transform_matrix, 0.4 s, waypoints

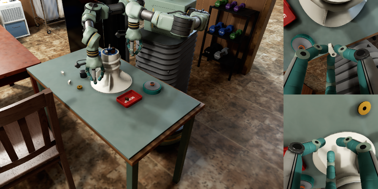R 611 -111 847, 0 0 -100, -78 -62 -1, 26, tips 0 -21 147, 19 10 147, -18 11 147. L 378 -24 944, -1 0 -100, -14 -99 0, 13, tips 0 16 147, 12 -6 147, -12 -7 147. Base. Camera 1353 663 1550, -67 -43 -61, -56 83 3
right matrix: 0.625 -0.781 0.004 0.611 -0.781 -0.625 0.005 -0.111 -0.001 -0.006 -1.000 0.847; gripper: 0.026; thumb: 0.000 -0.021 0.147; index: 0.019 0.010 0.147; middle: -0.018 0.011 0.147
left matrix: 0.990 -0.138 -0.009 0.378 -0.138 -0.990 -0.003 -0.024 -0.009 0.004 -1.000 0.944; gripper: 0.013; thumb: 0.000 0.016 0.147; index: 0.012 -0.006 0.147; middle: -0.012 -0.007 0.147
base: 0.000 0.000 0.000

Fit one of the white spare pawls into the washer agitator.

right matrix: 0.203 -0.979 0.001 0.641 -0.979 -0.203 0.006 -0.270 -0.005 -0.002 -1.000 0.843; index: 0.019 0.011 0.147
left matrix: 0.984 -0.175 -0.020 0.455 -0.175 -0.984 -0.015 -0.114 -0.017 0.018 -1.000 1.054; gripper: 0.000; thumb: 0.000 0.013 0.146; index: 0.010 -0.004 0.146; middle: -0.011 -0.005 0.146
